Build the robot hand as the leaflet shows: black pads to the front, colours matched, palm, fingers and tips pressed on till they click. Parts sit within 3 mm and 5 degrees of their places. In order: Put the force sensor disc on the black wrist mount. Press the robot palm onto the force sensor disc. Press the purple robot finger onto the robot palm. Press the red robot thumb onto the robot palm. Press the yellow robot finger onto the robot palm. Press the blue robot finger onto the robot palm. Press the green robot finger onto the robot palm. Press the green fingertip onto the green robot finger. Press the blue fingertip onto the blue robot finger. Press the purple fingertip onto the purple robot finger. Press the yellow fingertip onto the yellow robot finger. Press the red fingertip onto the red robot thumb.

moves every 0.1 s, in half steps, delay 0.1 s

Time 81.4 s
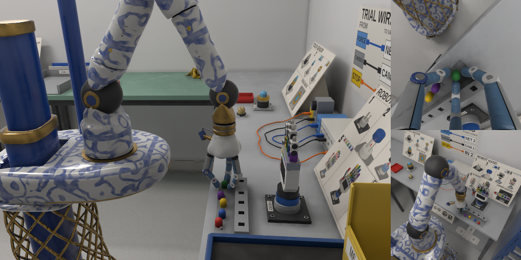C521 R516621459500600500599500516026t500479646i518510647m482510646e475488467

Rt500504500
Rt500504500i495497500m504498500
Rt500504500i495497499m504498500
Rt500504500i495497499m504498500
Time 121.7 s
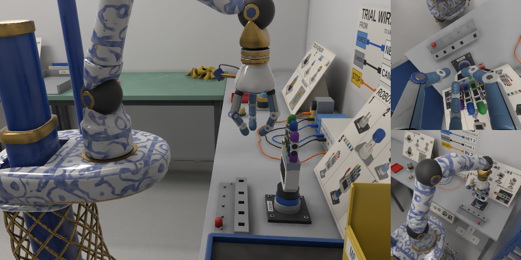C521 R530574432500600500591500542026t500479646i518510647m481510647e460483464

R451588464
R450588462e505510467
R450586462
R452588463
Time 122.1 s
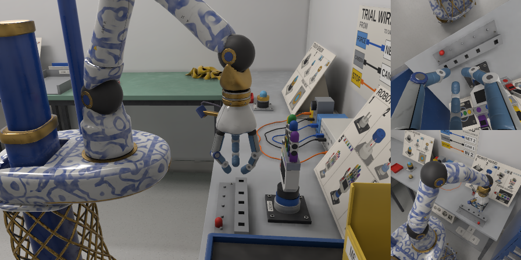C521 R520591425500600501591500542026t500479646i518510647m481510647e462484459

R460584470
R471570479
R482552488
R493530496
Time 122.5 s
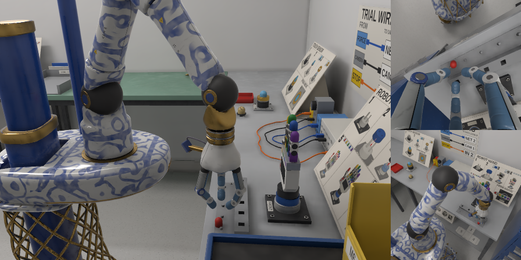C521 R511611418500600501591500542026t500479646i518510647m482510647e466489451

R498514499
R500504500
hold
hold
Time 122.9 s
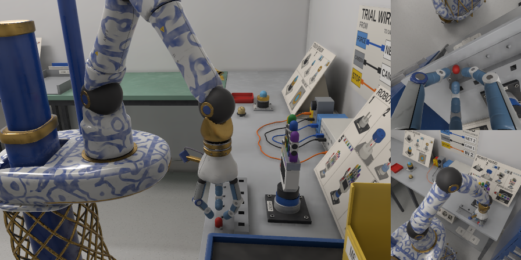C521 R510615417500600500591500542026t500479646i518510647m482510647e467490449

R500518500
R500534500
R500532500
R500520500
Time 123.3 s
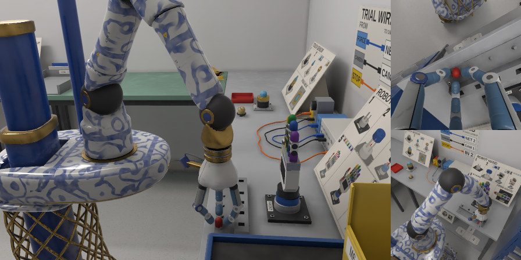C521 R510619417500600500591500542026t500479646i518510647m482510647e469492447

hold
hold
R501500502
Rt500504501i496498500m505498500
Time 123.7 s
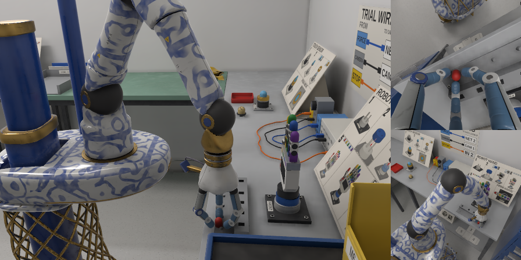C521 R510621417500600500591500542026t500479646i518510647m482510647e471493446

R500500500
Rt500505500i496498500m505497500
Rt500506500i495497500m505497500
Rt500506500m505497500
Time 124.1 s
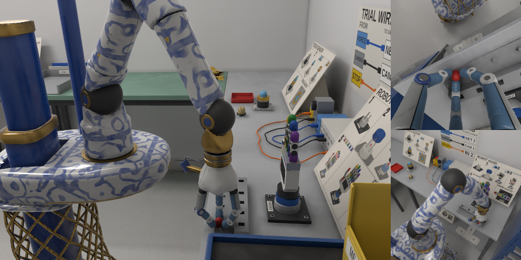C521 R510621417500600500591500542017t500484647i515509647m486508647e471493446

Rt500501499i499499499m502499499
Rt500506496i491495495m509495494
Rt500512493i484490490m517490489
Rt500517491i479488487m521488486
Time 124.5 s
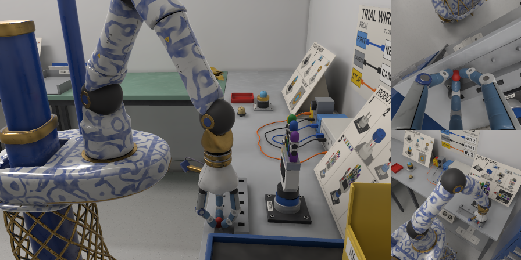C521 R510621417500600500591500542014t500485647i513508647m488507647e471493446

Ri480489487m520489487
hold
Rt500515492i481489488
hold
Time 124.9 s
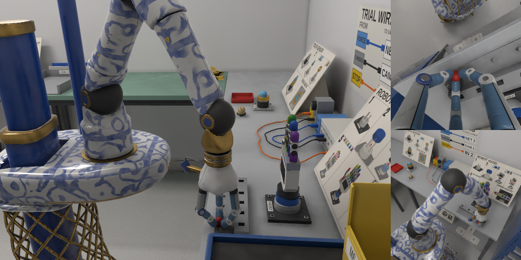C521 R510621417500600500591500542012t500486646i512507646m488507646e471493446

hold
R506478507
R514456515
R526436528
R540424539500502500500
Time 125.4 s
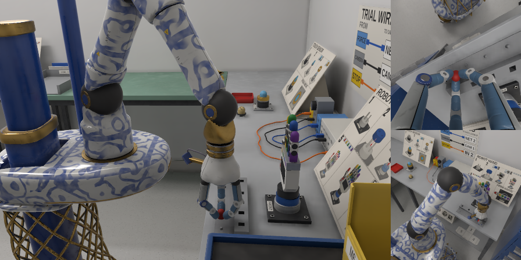C521 R512615419500600500591500542012t500486646i512507646m488507646e469491449

R546418545
R546418547
R546418547
R547418549
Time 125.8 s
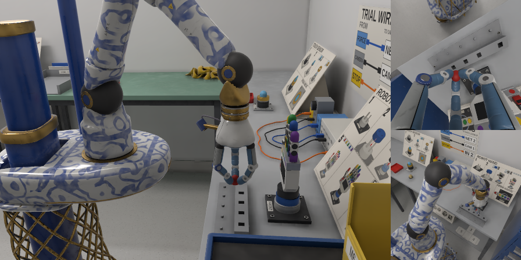C521 R520600428500600499591500541012t500486646i512507646m488507646e465485458

R549416549500502500500
R548416547
R549416549
R547418549502500499500
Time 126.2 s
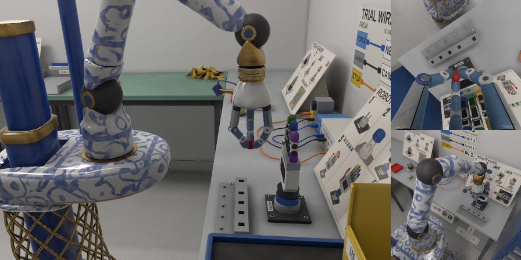C521 R532580439500600499591500541012t500486646i512507646m488507646e462483465

R549418549502502499500
R550424544
R550452538
R552486531
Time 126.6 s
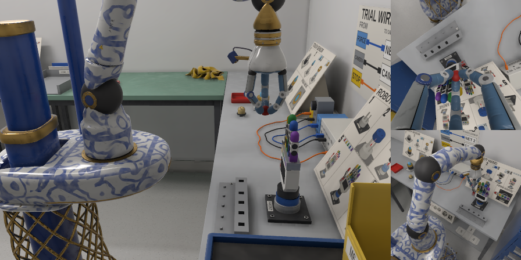C521 R540564448500600499592500540012t500486646i512507646m488506646e463483468

R550532515
R545564504
R536570496
R528560496
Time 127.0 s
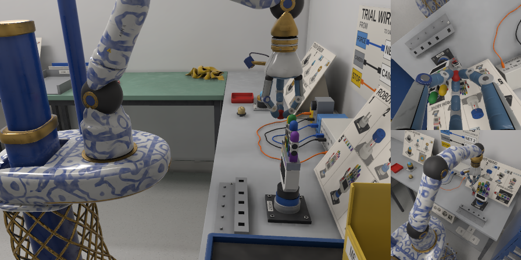C521 R552571452500600500592500540012t500486646i512507646m488506646e473487467

R518540497
R508520498
R502508499
hold
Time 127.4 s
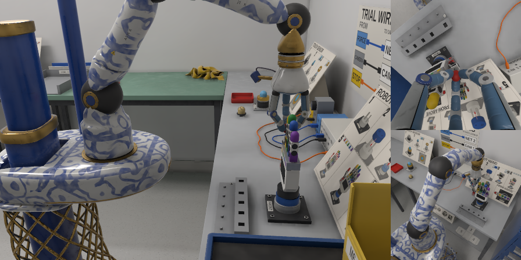C521 R555578452500600500592500540012t500486646i512507646m488506646e478491465

Ri482488488
hold
R499500498
R501504498501500502500
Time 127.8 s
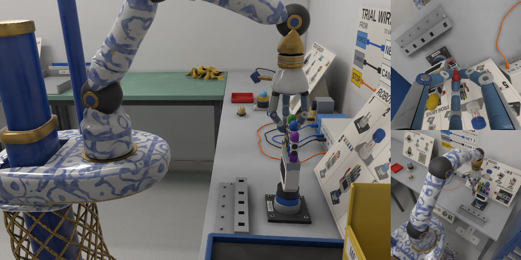C521 R555578452500600500592500540012t500486646i512507646m488506646e478491465

R501506498499500504500
R502508499499500504500
R500510500499500504500
R499510498
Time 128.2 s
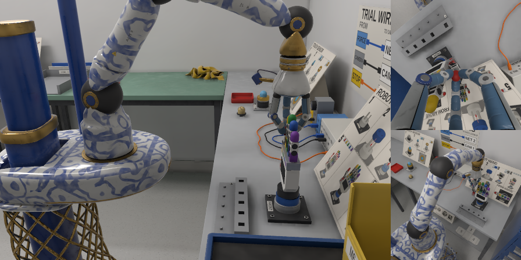C521 R555580452498600499592502540012t500486646i512507646m488506646e480492465

R500508500
R500508500
R500508500
hold
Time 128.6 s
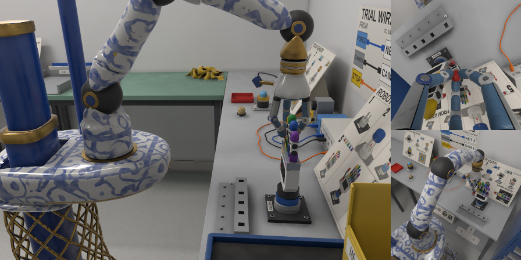C521 R555582452497600499592503540012t500486646i512507646m488506646e481493465

hold
hold
R500508500
R500514500
R501516502
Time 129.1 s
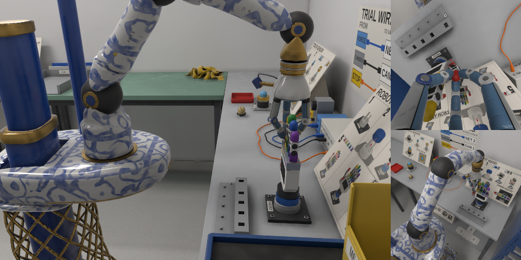C521 R555582451497600499592503540012t500486646i512507646m488506646e481493464

R499518502
R500518500
R499514498
R499506498t500515492m519489489
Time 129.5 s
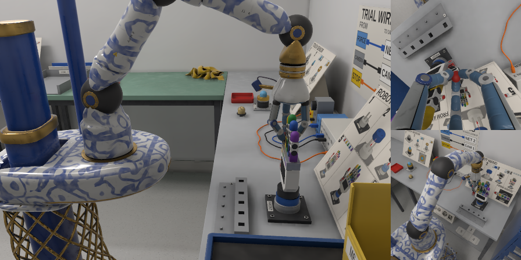C521 R555584452497600499592503540011t500486646i512507646m488507646e481493464

R499500498
R499496498
R500492500
R500492500
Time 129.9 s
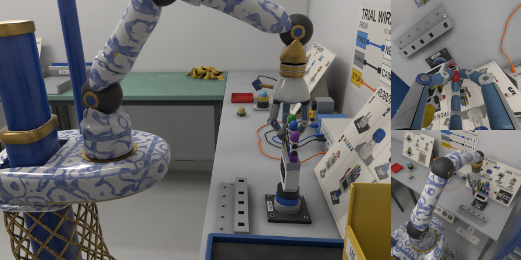C521 R555584452497600499592503540012t500486646i512507646m488507646e481493464

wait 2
Rt500508496i490494494m510494494
R500492500t500501500i499500500m501500500
Rt500499500i501500500m499500500
Rt500499500i501501500m499501500
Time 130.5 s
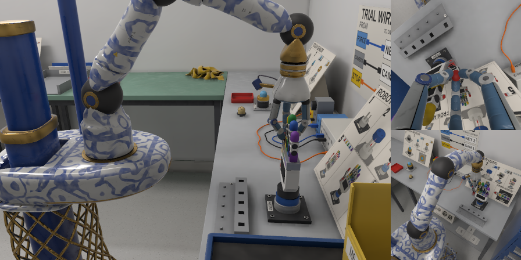C521 R555583452497600499592503540013t500485647i513507646m488507647e481493464

Rt500498499i501501499m499501499
Rt500498499i502501499m498501499
Rt500496500i504502500m495503500
hold
